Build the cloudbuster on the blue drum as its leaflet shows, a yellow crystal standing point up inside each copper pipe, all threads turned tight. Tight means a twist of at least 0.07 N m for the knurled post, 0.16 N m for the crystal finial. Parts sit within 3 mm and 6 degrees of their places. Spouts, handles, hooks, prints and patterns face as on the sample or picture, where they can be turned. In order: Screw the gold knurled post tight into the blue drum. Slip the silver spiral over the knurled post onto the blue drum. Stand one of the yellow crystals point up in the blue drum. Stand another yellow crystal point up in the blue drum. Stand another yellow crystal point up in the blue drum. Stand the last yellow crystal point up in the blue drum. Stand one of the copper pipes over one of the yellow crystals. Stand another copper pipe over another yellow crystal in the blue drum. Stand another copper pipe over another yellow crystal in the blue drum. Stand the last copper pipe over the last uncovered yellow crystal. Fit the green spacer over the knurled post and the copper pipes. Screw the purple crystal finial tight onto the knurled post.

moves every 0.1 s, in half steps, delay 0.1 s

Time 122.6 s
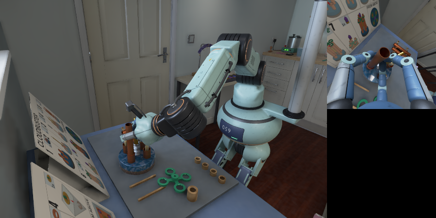C525 R476589388440555558571504570019t500472647i511507643m491508643e558525420

Rt500503500m490504502
Ri505502501
Ri505503502
hold
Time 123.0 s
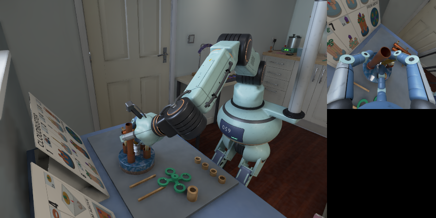C525 R476589388440555558571504570036t500472647i520512646m477514646e558525420

Ri505503502
hold
Ri505503501
R499494502i505504501
R497480501i506504501
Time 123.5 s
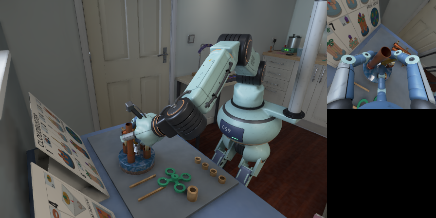C525 R476589388440554558571503570037t500473647i522512646m477514646e558525420

R496462500
R497446501
R501438503498500499500i499500500
R499436509495504497500i497498500
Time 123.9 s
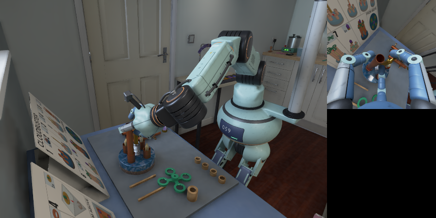C525 R475580388440555558571504570041t500473647i527516647m477514646e559523421

R498442527485510494500
R497456558467522486500
R494472587450536478500
R494490598444546477500
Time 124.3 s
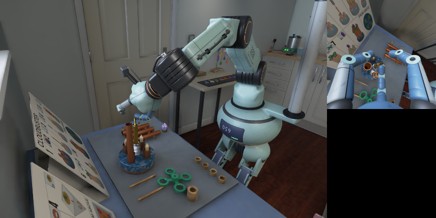C525 R475569396452569554580510560039t500473647i524514647m477514646e558512429

R497506602442554476500
R498520600444558477500
R497532597447562479500
R496544595453566478500
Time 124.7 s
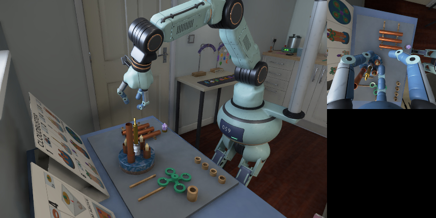C525 R475572418483593532598512517039t500473647i524514647m477514646e554498448

R496554592457568478500
R496564588462568478500
R499572587464572479500
R499580582466572478500
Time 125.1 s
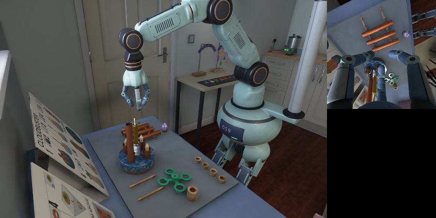C525 R475585437508600503593493464039t500473647i524514647m477514646e549495463

R498586580469572478500
R498588572473566478500
R498580559480556482500
R499562534490534490500
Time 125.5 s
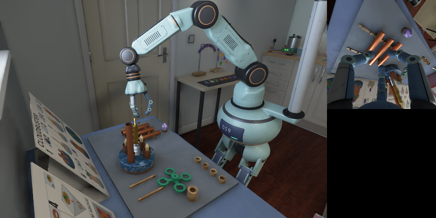C525 R475603453518595474560468427039t500473647i524514647m477514646e540499476

R500540512
R502520501500502500500
R501504498500500500500
hold
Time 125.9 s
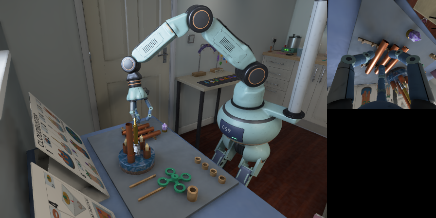C525 R475611456518593469551464422039t500473647i524514647m477514646e536503479

hold
R500500500
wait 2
R499510495500496500500
R495522488500494500500
R498528487500496500500
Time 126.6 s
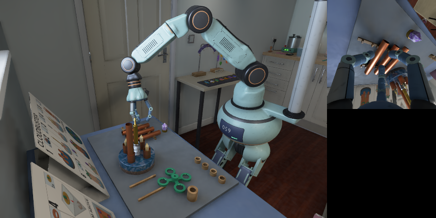C525 R475612455519593469553464423039t500473647i524514647m477514646e536503479

R503526490500498500500
R507524492
R504522493
R502512497
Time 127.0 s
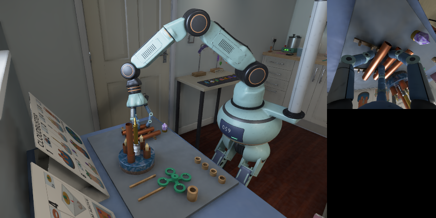C525 R476618453519593470554464424039t500473647i524514647m477514646e533506477

R501504498
hold
Rt500505500i494497500m503498501
hold
Rt500505500i494497499m503497500
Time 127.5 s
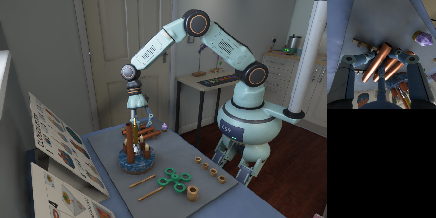C525 R476619452519593470554464424035t500475647i522513647m478513647e533507477

Rt500501500i499499499m505497500
Rm505497500
Rt500502499i499498499m501499499
Rt500512495i487491494m510493494
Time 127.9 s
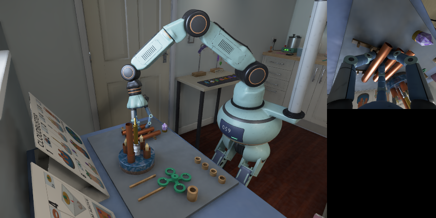C525 R476619452519593470554464424029t500477647i520512647m482511647e533507477

Rt500521490i475485486m520487487
Rt500527485i469481478m528483480
Rt500525486m521483484
Rt500526486i472480479m511484491
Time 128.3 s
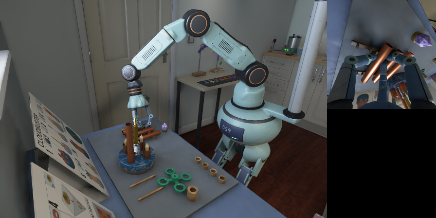C525 R477619453520593470554464424017t500480646i515511646m497510640e533507477

Rt500526486m502483495
Rt500525486i474479478
R493494496m501482495
R493476496497502501500
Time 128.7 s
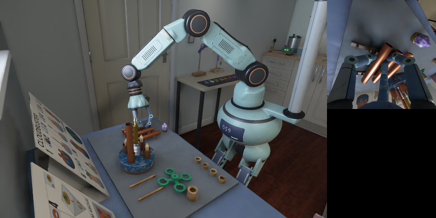C525 R477619453520593470554464424016t500480646i514511646m498510640e533507477

R496454491497508498500t501525486i475478479m500482495
R510442474492528486500i480484483m513485487
R522442453483550474500i483485485
R520444440477564464500
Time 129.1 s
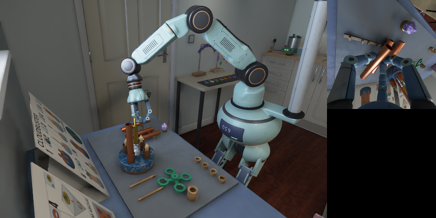C525 R478609448521590463539457419012t500478646i506509642m495508641e536503478

R512446438475570458500
R502448436472572452500
R493448436470570448500
R481448436467564444500
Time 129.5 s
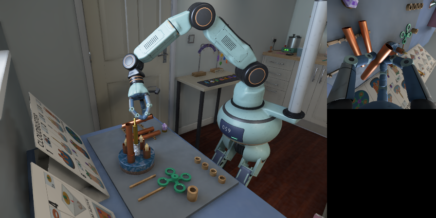C525 R480597434521574436479439423012t500478646i506509642m496508641e538500479

R475448439467560442500
R469448438467556437500i484484485
R467446437463550435500
R465444436461546432500
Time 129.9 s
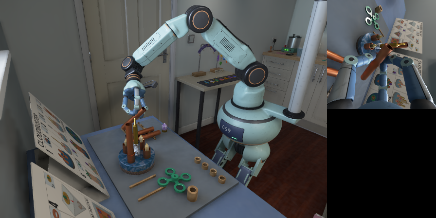C525 R474585419515548413426448458012t500478646i506509642m496508641e536503479

R465446436457540430500
R470452436459530431500
R477462443462522437500i484483486
R487488463473514459500
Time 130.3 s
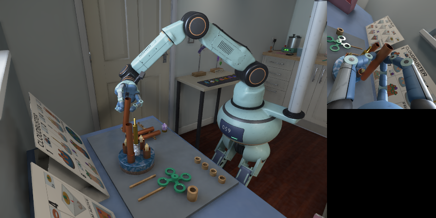C525 R467573405507515401401487491012t500478646i506509642m496508641e532509476

R496514484488506481500
R498518496496502495500
hold
hold
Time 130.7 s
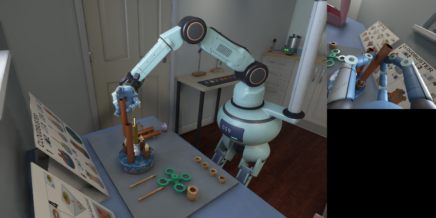C525 R465574402503505400400500497012t500478646i506509642m496508640e529514473

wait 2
R501500498
R501502494502500504500
R502504492501500505500
R502506497t500527485i485482486
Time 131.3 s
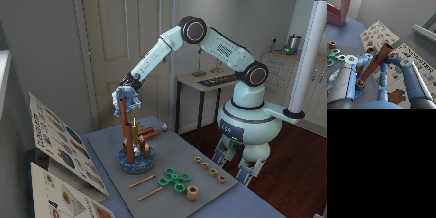C525 R466574401503506400400499497012t500478646i506509642m496508640e529513473

R501510498501500503500
R500512500
R500512500
R500510500
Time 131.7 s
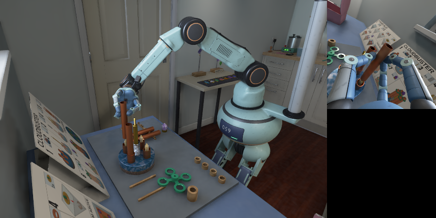C525 R466576401503507400400496497012t500478646i507509642m496508640e529514473

R500508500
R500510500
R500510500
R500510500
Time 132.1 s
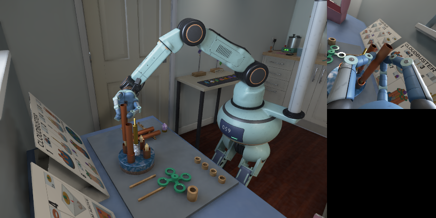C525 R466578401503507400400496497012t500478646i507509642m496508640e528516473

R500512500
R500512500
R500510500
R500510500
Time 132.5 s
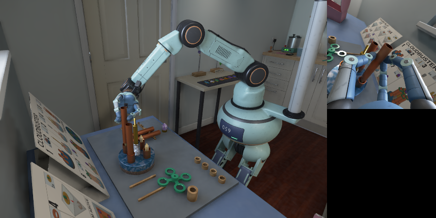C525 R466581401503507400400496497012t500478646i507509642m496508640e527517472

R500510500
R500510500
R500510500t499527485i486481486m514486488
R500512500
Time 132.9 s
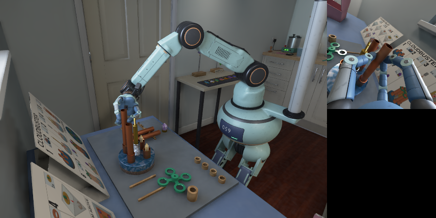C525 R466583401503507400400496497012t500478646i507509642m496508640e527519472

R500512500
R498510499
R498510499
R500510500
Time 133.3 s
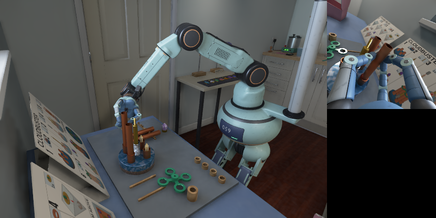C525 R466585401503507400400496497012t500478646i507508642m496508640e526520472

R500510500
R500510500
R500512500
R500512500
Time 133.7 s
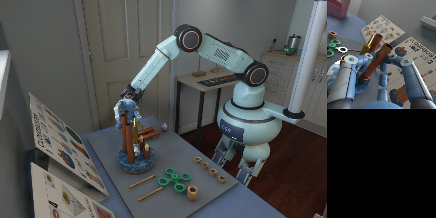C525 R466588401503507400400496497012t500478646i507508642m496508640e525522472

R500508500
R500500500
hold
hold
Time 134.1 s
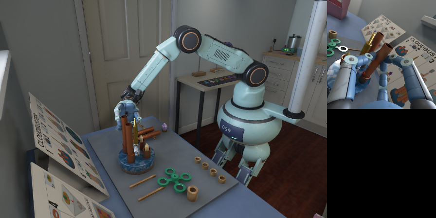C525 R466589401503506400400496497012t500478646i507508642m497508640e525523472

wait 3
Rt499526486i485483487m513488489
Rt500513494i493492495m506493495
Rt500499500i500500501m500500501
Rt500498500i502501500m498501500
Rt500496500i503502500m496502500
Rt500495500i509503501m490504502
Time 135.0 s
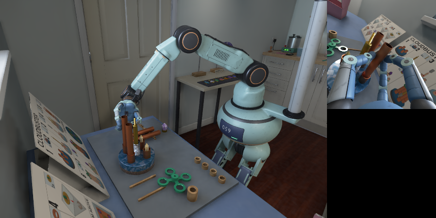C525 R466589401503507400400496497016t500476647i509510644m495509641e525523472

Rt500495500i511503502m487504504
Rt500498500i511503503m486503505
Rt500501500i508502502m490502504
Rt500502500m493501502
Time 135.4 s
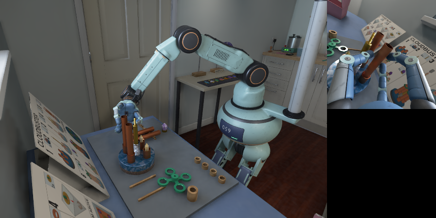C525 R466589401503507400400496497032t500471647i518513645m484513644e525523472

hold
hold
R501488514
R501478531502500504500
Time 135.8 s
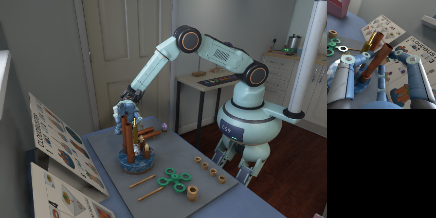C525 R466589401503507400400496497038t500472647i523514646m477513646e525523472

R505482544509494517500
R510496552519486532500
R519512552528478551500
R528522548537468565500
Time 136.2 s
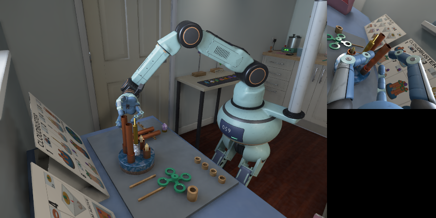C525 R467586409506514401402484491038t500473647i523514646m477514646e527517476

R533528547538460570500
R534528545537454568500
R533528542537448565500
R531528543535442564500
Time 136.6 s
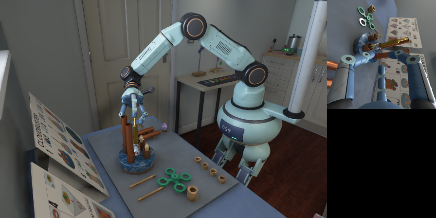C525 R474592420518545413427446457038t500473647i523514646m477514646e531509479

R525528542531440559500
R518528545530436556500
R508528546529432554500
R497528549528430551500
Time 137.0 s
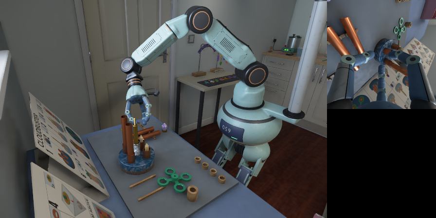C525 R480599430524573436483439423038t500473647i523514646m477514646e536503477

R485528551529432546500
R478530547526438540500
R482534531517458526500
R490534513507482511500
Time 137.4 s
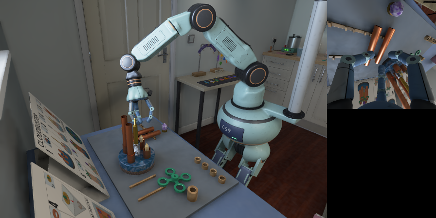C525 R477606442520591465543459419038t500473647i523514646m477514646e538502475

R495522504502494504500
hold
hold
hold
hold
